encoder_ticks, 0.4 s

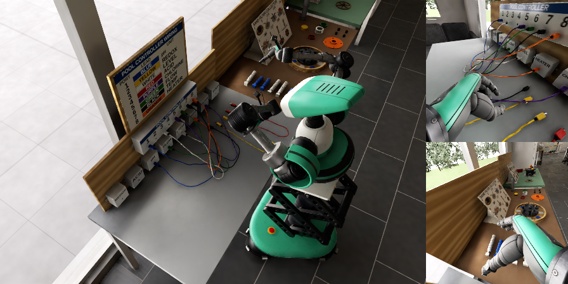R joints 149 86 -111 133 -128 103 -42, 494 -399 264, 70 1 -71, 0 -100 0, 96, tips 15 -12 123, 21 106 124, 4 106 125, -13 107 122, -28 104 102. L joints 134 -1 -114 115 -96 100 22, 444 -11 91, 60 -10 -79, -18 -98 -1, 13, tips 15 -28 124, 15 -67 125, 7 -44 74, -10 -40 66, -21 -39 60. Torso joints 160. Base. Camera -14 975 1353, 32 -52 -79, -85 -53 0
3744,3031,783,3556,588,3217,1575,96,15,-12,123,21,106,124,4,106,125,-13,107,122,-28,104,102,3577,2034,745,3358,955,3190,2293,13,15,-28,124,15,-67,125,7,-44,74,-10,-40,66,-21,-39,60,160,0,0,2048

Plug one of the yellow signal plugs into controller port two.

3745,3031,783,3556,588,3218,1574,96,15,-12,123,21,106,124,4,106,125,-13,107,122,-28,104,102,3561,2028,735,3356,941,3186,2303,13,15,-28,124,15,-67,126,6,-44,73,-10,-40,66,-21,-39,60,160,0,0,2048
